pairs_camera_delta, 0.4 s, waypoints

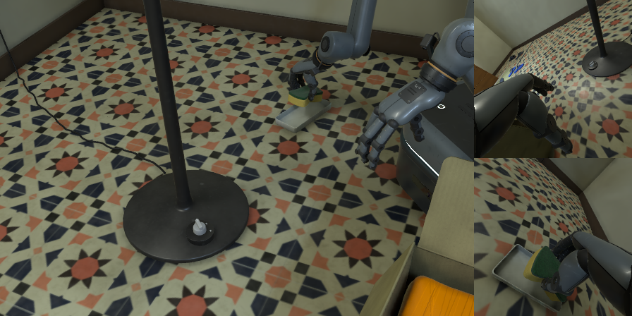R 203 -199 1694, 9 75 66, -70 -43 57, 38, tips 17 18 124, 26 72 125, 6 72 125, -15 73 121. L 286 -26 1028, 6 77 64, 94 -26 23, 96, tips 17 13 122, 29 -106 123, 6 -107 125, -18 -107 121. Camera 1026, -6 -77 -64

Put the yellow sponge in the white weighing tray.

R: position x=+1 y=+26 z=+21 rotation rx=-0.1 ry=-1.5 rz=-1.3 grip=-15 thumb thumb_x=+0 thumb_y=+10 thumb_z=-1 index index_x=+0 index_y=-4 index_z=-1 middle middle_x=+0 middle_y=-3 middle_z=-1 ring ring_x=+0 ring_y=-2 ring_z=+0 | L: position x=+0 y=+0 z=+0
